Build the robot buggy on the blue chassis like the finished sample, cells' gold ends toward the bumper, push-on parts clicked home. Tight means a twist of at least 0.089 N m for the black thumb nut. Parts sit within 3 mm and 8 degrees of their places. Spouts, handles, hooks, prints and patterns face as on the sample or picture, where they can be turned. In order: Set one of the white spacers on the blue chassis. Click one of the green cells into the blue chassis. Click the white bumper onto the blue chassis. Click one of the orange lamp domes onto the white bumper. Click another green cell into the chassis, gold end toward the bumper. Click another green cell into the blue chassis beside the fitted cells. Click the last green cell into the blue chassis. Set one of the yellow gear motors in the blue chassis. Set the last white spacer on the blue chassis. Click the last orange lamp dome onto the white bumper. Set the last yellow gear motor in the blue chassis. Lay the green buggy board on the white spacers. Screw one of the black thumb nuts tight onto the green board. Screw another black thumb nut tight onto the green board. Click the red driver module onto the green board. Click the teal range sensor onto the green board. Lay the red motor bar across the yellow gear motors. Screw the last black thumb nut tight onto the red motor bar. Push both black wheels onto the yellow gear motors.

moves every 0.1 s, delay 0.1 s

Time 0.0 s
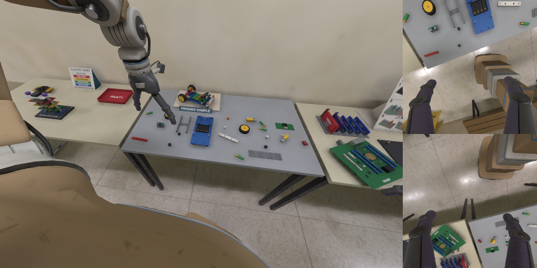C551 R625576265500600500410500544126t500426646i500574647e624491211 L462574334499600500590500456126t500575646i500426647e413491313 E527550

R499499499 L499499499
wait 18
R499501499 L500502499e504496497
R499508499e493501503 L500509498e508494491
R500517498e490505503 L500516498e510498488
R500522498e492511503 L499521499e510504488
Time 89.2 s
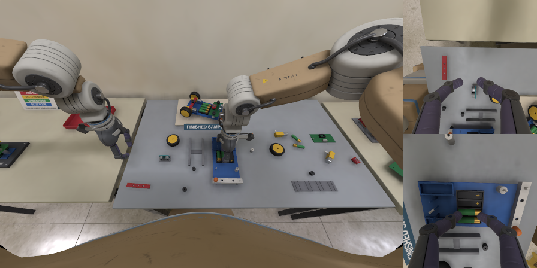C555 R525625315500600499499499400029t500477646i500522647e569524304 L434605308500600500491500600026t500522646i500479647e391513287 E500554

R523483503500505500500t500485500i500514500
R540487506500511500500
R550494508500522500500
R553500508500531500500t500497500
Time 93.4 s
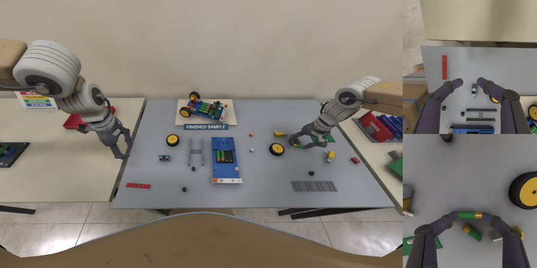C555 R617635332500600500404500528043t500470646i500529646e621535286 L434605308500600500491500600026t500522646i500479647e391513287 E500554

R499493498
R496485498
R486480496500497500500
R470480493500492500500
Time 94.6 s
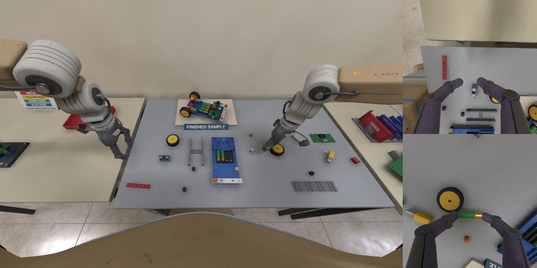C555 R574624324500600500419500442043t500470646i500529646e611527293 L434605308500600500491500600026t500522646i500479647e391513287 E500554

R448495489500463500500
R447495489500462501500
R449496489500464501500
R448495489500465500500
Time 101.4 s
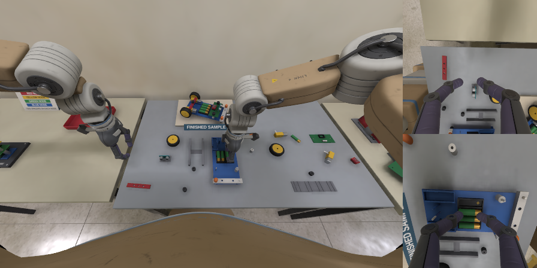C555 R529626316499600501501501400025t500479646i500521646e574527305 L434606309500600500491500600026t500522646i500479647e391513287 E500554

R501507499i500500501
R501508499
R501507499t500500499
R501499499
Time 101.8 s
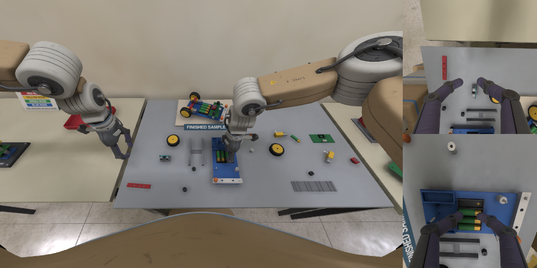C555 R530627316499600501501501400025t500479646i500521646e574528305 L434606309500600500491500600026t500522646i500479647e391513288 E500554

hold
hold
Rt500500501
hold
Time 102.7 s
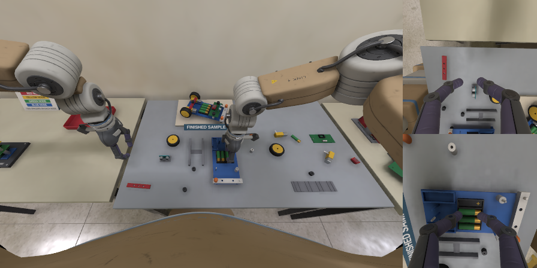C555 R530626316499600501501501400029t500477646i500522647e575528304 L434606308500600500491500600026t500522646i500479647e391513287 E500554

R523482505500498500500t500485500i500515499
R538487510500496500500
R548494513500493500500
R552500514500490500500
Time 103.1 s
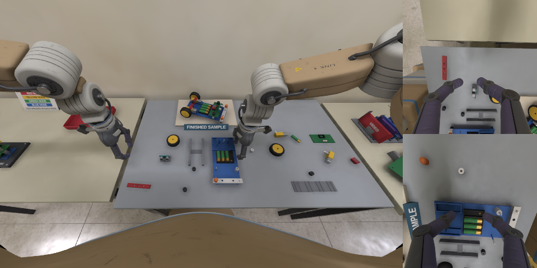C555 R542620319499600501506501400054t500464646i500535647e584523303 L434606308500600500491500600026t500522646i500479647e391513287 E500554

R552502514500489499500
R552502514500488499500e527498490
R552503514500488499500e526497489
R551503515500489500500e525504489
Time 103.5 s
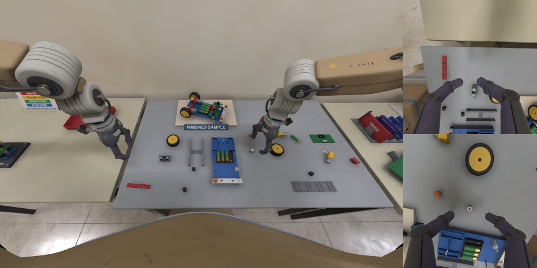C555 R567621327500600500525501403059t500462646i500537646e602521297 L434606308500600500491500600026t500522646i500479647e391513287 E500554

R553503515500488500500e523507489
R553503515500488499500e519509491
R553503515501488499500e515511492
R552503514501488499500e513513493
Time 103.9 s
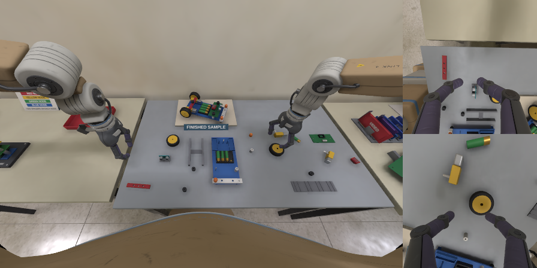C555 R587623334499600500539500408059t500462646i500537646e610524294 L434606308500600500491500600026t500522646i500479647e391513287 E500554

R552503514500488499500e507516498
R549503514500489499500e498513502
R543504512501492499500e495511505
R534506510501495499500e491517508
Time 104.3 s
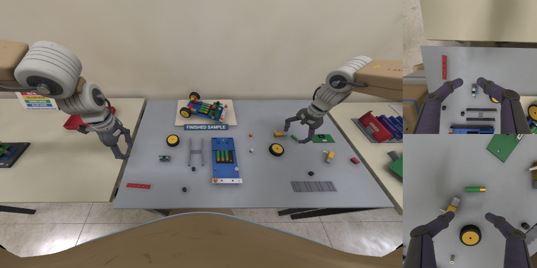C555 R610625341500600500554500416059t500462646i500537646e614529292 L434606308500600500491500600026t500522646i500479647e391513287 E500554

R522508506
R512510502
R504506500501499499500
hold
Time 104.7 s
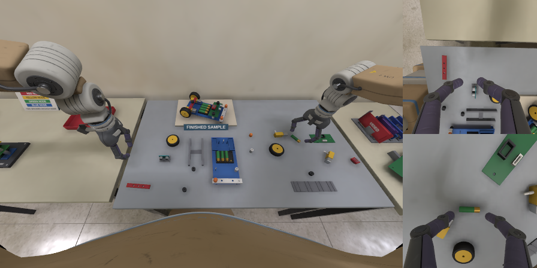C555 R618629343500600500556500417059t500462646i500537646e611535293 L434606308500600500491500600026t500522646i500479647e391513287 E500554

R499499498500500500500
hold
R499498498
hold
hold
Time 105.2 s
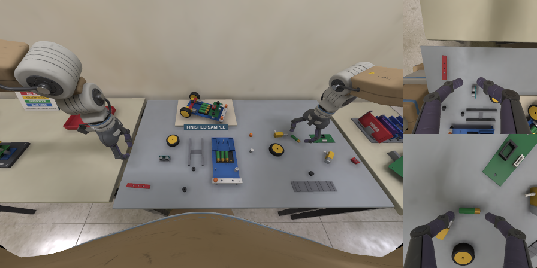C555 R619630343500600500557500418059t500462646i500537646e610535294 L434606308500600500491500600026t500522646i500479647e391513287 E500554

hold
R498497497
hold
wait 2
R499504499
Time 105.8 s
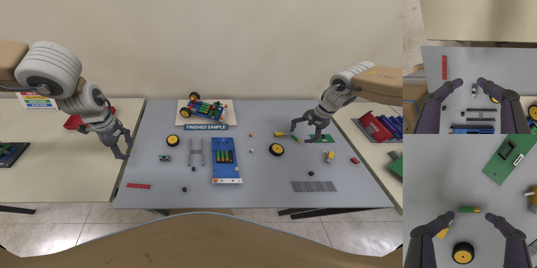C555 R618629343500600500557500418059t500462646i500537646e611535293 L434606308500600500491500600026t500522646i500479647e391513287 E500554

R499510499
R499512498
R500510498
R500505498
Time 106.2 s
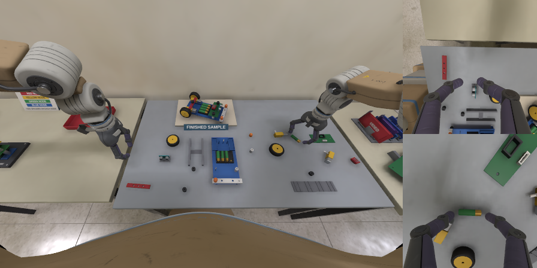C555 R618633343500600500557500418059t500462646i500537646e609538294 L434606308500600500491500600026t500522646i500479647e391513287 E500554

R499500498
hold
Rt500505500i500495500
hold
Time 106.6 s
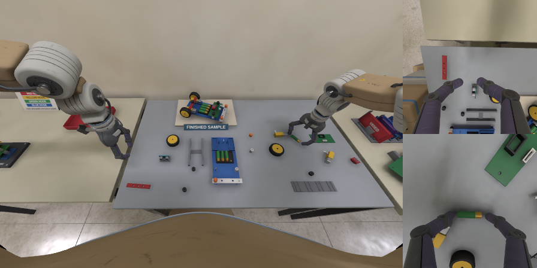C555 R618635343500600500557500418059t500462646i500537646e609539294 L434606308500600500491500600026t500522646i500479647e391513287 E500554

R499499498t500505500i500495500
Rt500505500i500495500
Rt500505500i500495500
Rt500505500i500495500
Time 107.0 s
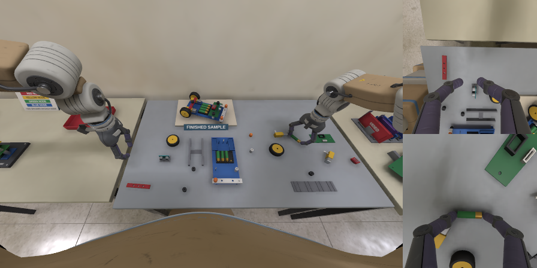C555 R618635343500600500557500418047t500468646i500532646e609539294 L434606308500600500491500600026t500522646i500479647e391513287 E500554

Rt500503499i500495499
Rt500509498i500486497
Rt500515495i500478493
Rt500516495i500477493
Rt500517495i500476493
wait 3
R499496498
R499489498
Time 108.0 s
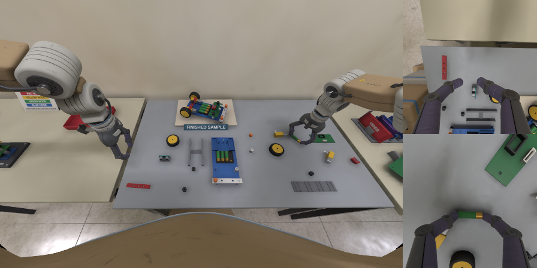C555 R618635343500600500557500418043t500471646i500530646e609539294 L434606308500600500491500600026t500522646i500479647e391513287 E500554

R495480497
R482474493500502500500
R468473488500504500500
R457478484500508500500
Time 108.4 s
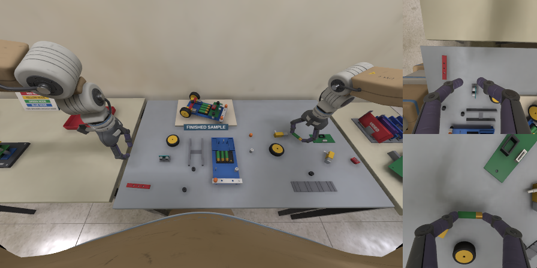C555 R613627342500600501555500417043t500471646i500530646e614531291 L434606308500600500491500600026t500522646i500479647e391513287 E500554

R451486482499511500500
R447493482499512500500
R448496482500511501500
R448498482500511501500e487500511
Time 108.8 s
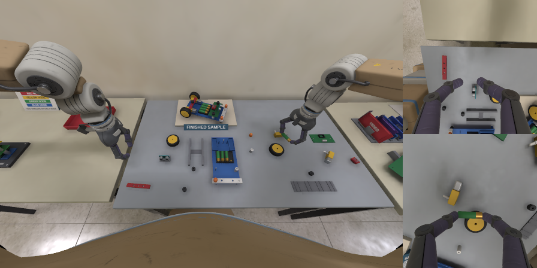C555 R595622336501600501543500410043t500471646i500530646e615530291 L434606309500600500491500600026t500522646i500479647e391513287 E500554

R447498482499512501500e479495514
R447498482499513501500e476497516
R447498482499513500500e471498516 Le501500501
R448498482500512500500e468497516
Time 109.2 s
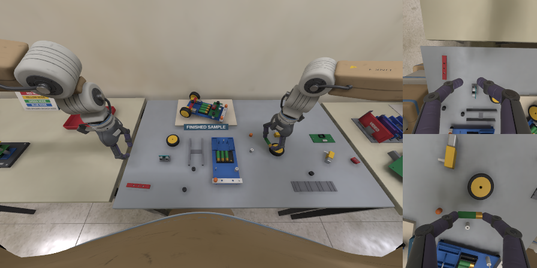C555 R572622328500600500527500404043t500471646i500530646e608529295 L434606308500600500491500600026t500522646i500479647e391513287 E500554

R449499482500512500500e466499516
R449498482499512501500e463499513
R450499482499511501500e461498512
R459501485500507501500e466500508
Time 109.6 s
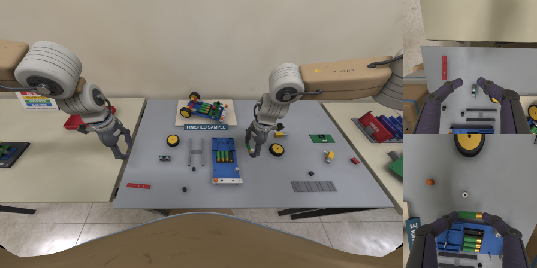C555 R546621319501600500507500400043t500471646i500530646e588527303 L434606308500600500491500600026t500522646i500479647e391513287 E500554

R469505489500504500500
R480510493
R490512495
R497507497
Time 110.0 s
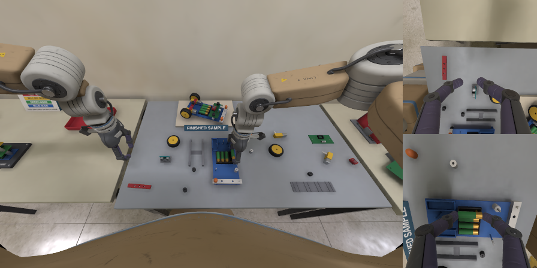C555 R535626315501600500501500400043t500471646i500530646e580531304 L434608309500600500491500600026t500522646i500479647e392514288 E500554

hold
hold
hold
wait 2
R502499500
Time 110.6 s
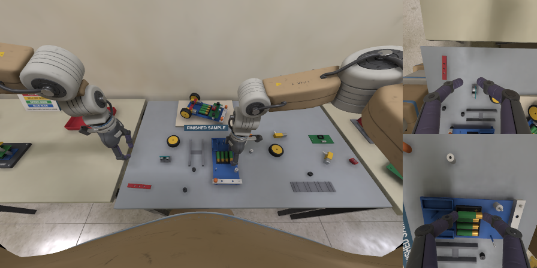C555 R534628315501600500501500400043t500471646i500530646e579533304 L434608309500600500491500600026t500522646i500479647e391514288 E500554

R503499501
R502499500
hold
hold
R500499499501500501500
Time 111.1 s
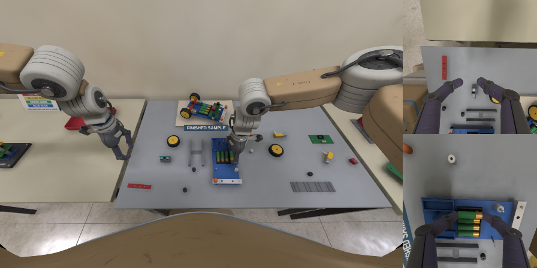C555 R534628315501600500501500400043t500471646i500530646e579533304 L434608309500600500491500600026t500522646i500479647e391514288 E500554

R500500499502500501500
R501501499502500500500
R501502499
R501503499501500500500
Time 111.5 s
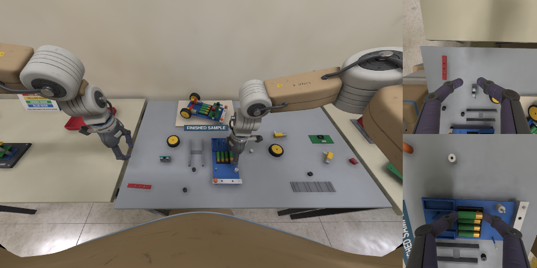C555 R534629316500600502501502400043t500471646i500530646e579533304 L434608309500600500491500600026t500522646i500479647e391514288 E500554

R501503499
R501503499
R501504499
R501498499
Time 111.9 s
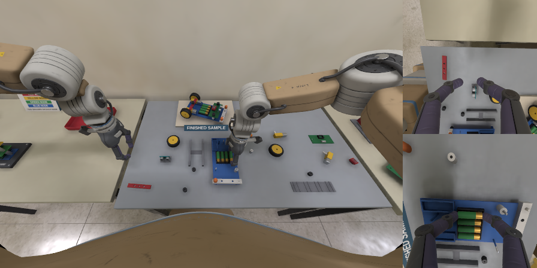C555 R534630316500600502501502400043t500471646i500530646e579534304 L434608309500600500491500600026t500522646i500479647e391514288 E500554

hold
hold
hold
hold
hold
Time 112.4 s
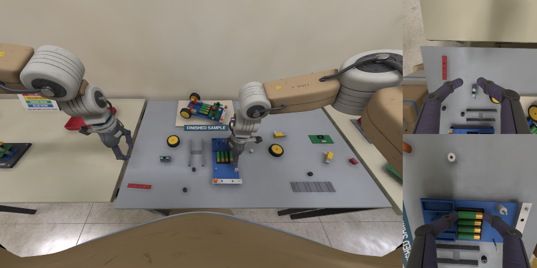C555 R534630316500600502501502400045t500470646i500531646e579534304 L434608309500600500491500600026t500522646i500479647e391514288 E500554

Rt500510497i500484496
Rt500502500i500496500
Rt500498500i500501500
Rt500497500i500504500
Rt500497500
hold
Rt500498500
Rt500498500
hold
R500498498
hold
R501497499
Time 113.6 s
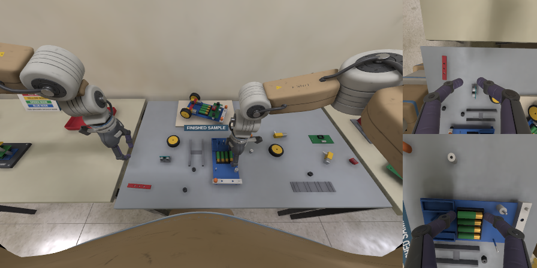C555 R534630316500600502501502400053t500465646i500534646e579534304 L434608309500600500491500600026t500522646i500479647e391514288 E500554

R501495499
R501492499
R501491498
R501490498
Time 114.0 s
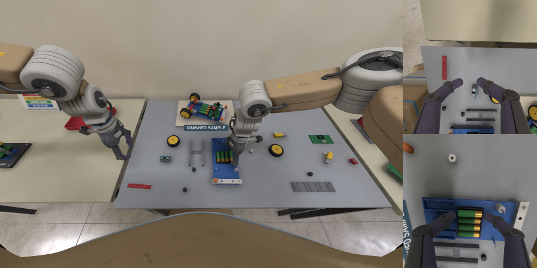C555 R534628316500600503501503400053t500465646i500534646e580532304 L434608309500600500491500600026t500522646i500479647e391514288 E500554

R501491499
R501494499
hold
hold
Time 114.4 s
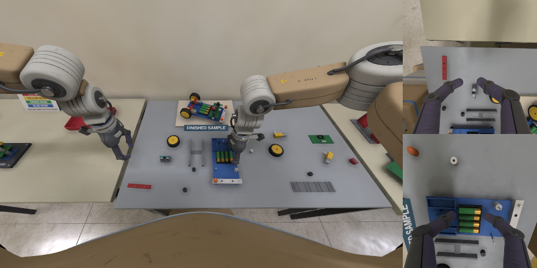C555 R534625315500600503501503400053t500465646i500534646e580531304 L434608309500600500491500600026t500522646i500479647e391514288 E500554

Rt500508500i500492500
Rt500512500i500488500
R501498499t500512500i500488500
Rt500502500i500497500
Rt500501500i500499500
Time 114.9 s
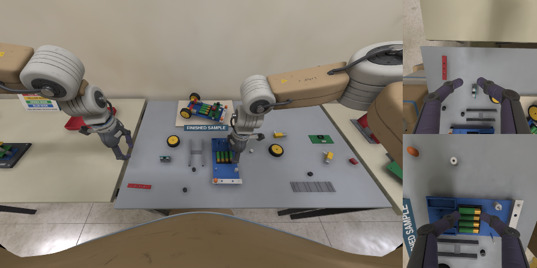C555 R534625315500600503501503400033t500475646i500525646e580531304 L434608309500600500491500600026t500522646i500479647e391514288 E500554

Rt500504499i500495499
Rt500511497i500486496
Rt500501500i500499500
Rt500502500i500497500
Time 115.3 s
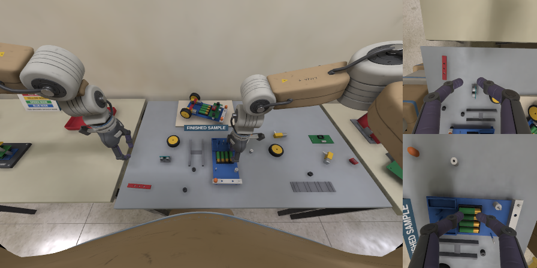C555 R534625315500600503501503400018t500482644i500516645e580531304 L434608309500600500491500600026t500522646i500479647e391514288 E500554

Rt500496502i500505502
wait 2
R500499499
R500501499
R500503499
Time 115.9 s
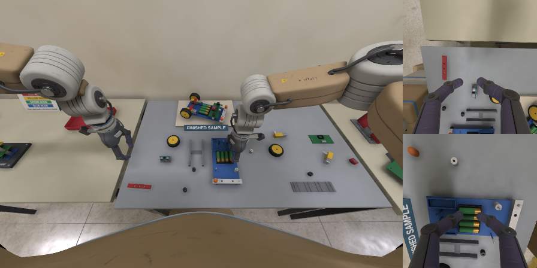C555 R534625316500600503501503400025t500479646i500520646e580531304 L434608309500600500491500600026t500522646i500479647e391514288 E500554

R501503499
R501503499
R501504499
R501504499
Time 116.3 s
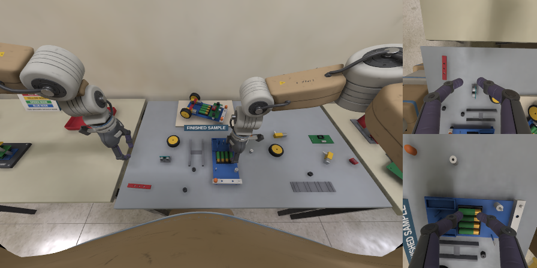C555 R534627315500600502501502400025t500479646i500520646e580532304 L434608309500600500491500600026t500522646i500479647e391514288 E500554

R501506499
R501507499
R501508499i500500501
R501508499
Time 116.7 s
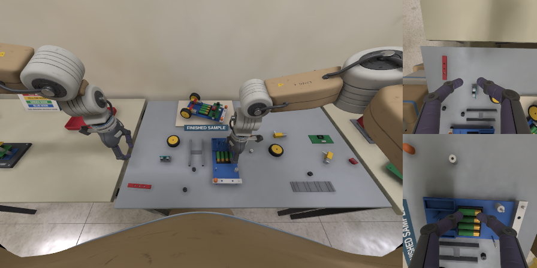C555 R534628316500600503501503400025t500479646i500520646e580533305 L434608309500600500491500600026t500522646i500479647e391514288 E500554

R501499499t500501499i500501501
Rt500506498i500494499
Rt500507498i500493498
Ri500491498
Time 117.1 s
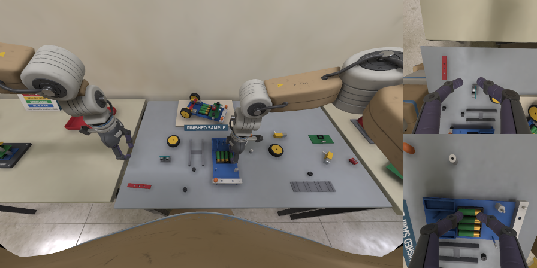C555 R534629316500600502501502400020t500482645i500519645e580533304 L434608309500600500491500600026t500522646i500479647e391514288 E500554

Rt500504499i500492498
Rt500503499i500493498
Rt500491502i500510503
R501498499
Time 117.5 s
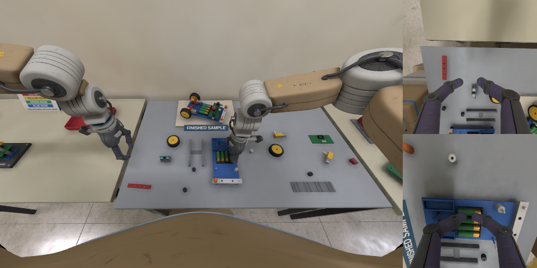C555 R534629316500600503501503400007t500487644i500510643e580533304 L434607309500600500491500600026t500522646i500479647e391514288 E500554

R501496499
R502490498i500507501
R506484498t500501500i500502500
R520482499500504500500t500501500
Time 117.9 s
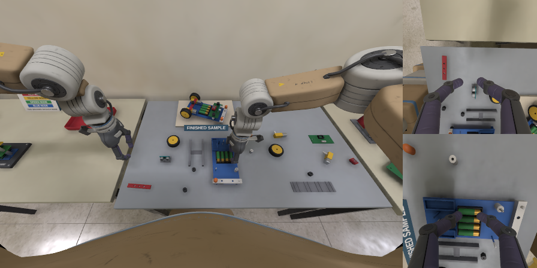C555 R535626315500600503501503400029t500477646i500522647e581531304 L434608309500600500491500600026t500522646i500479647e391514288 E500554

R535485499500508500500
R545491498499517501500
R550497497499527501500
R552501497499533500500
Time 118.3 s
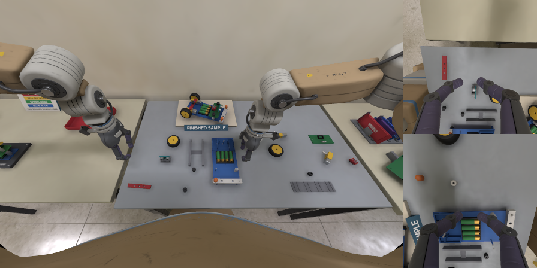C555 R550621315500600502482502402028t500478646i500522646e599529300 L434608309500600500491500600026t500522646i500479647e391514288 E500554

R552502498500536500500
R551501498500536500500e538501478
R550501497499536500500e534500477
R550501498499536501500e532502474
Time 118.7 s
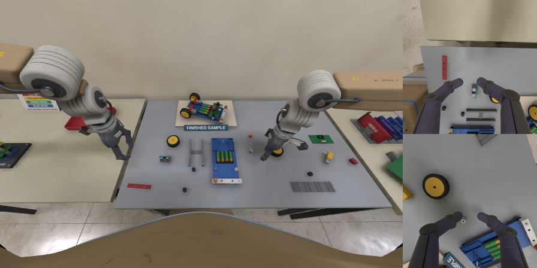C555 R570622315500600502439501421028t500478646i500522646e613530292 L434607309500600500491500600026t500522646i500479647e391514288 E500554

R551502498500536500500
R552502498500537500500
R550502497500536500500
R550501498500536500500
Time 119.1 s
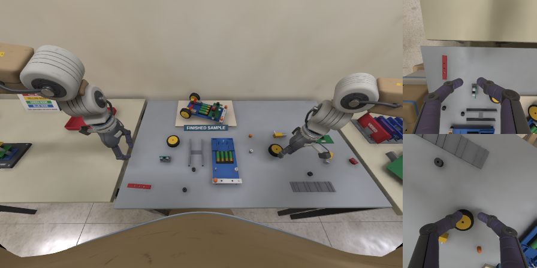C555 R595624315499600501404500472028t500478646i500522646e629532277 L434607309500600500491500600026t500522646i500479647e391514288 E500554

R550501498499536500500
R549501498499536499500
R551501498500536499500
R551501498500534499500
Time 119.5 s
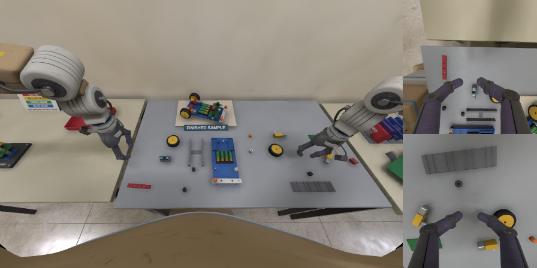C555 R615625315499600500402499520028t500478646i500522646e634533270 L434607309500600500491500600026t500522646i500479647e391514288 E500554

R549501497500531499500e504500494
R542503497500522499500e501500498
R533504499501512499500
R521507499500505499500
